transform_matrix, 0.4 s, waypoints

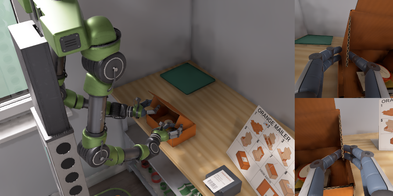R 468 -111 107, 100 2 -7, 2 -100 0, 0, tips 0 -9 143, 12 5 146, -12 5 146. L 462 109 108, 100 -1 -7, -1 -100 0, 11, tips 0 15 144, 12 -13 146, -12 -13 145. Base. Camera -259 -1206 1296, 36 71 -60, 87 -49 -6
right matrix: 0.069 0.025 0.997 0.468 0.002 -1.000 0.025 -0.111 0.998 0.000 -0.069 0.107; gripper: 0.000; thumb: 0.000 -0.009 0.143; index: 0.012 0.005 0.146; middle: -0.012 0.005 0.146
left matrix: 0.074 -0.010 0.997 0.462 -0.003 -1.000 -0.010 0.109 0.997 -0.003 -0.074 0.108; gripper: 0.011; thumb: 0.000 0.015 0.144; index: 0.012 -0.013 0.146; middle: -0.012 -0.013 0.145
base: 0.000 0.000 0.000

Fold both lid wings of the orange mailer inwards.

right matrix: 0.072 0.026 0.997 0.468 0.004 -1.000 0.026 -0.110 0.997 0.002 -0.072 0.106; thumb: 0.000 0.006 0.136; index: 0.012 -0.013 0.137; middle: -0.012 -0.004 0.141
left matrix: 0.191 -0.064 0.980 0.408 -0.045 -0.997 -0.056 0.106 0.981 -0.033 -0.193 0.112; gripper: 0.048; thumb: 0.000 0.033 0.145; index: 0.012 -0.032 0.147; middle: -0.012 -0.032 0.146
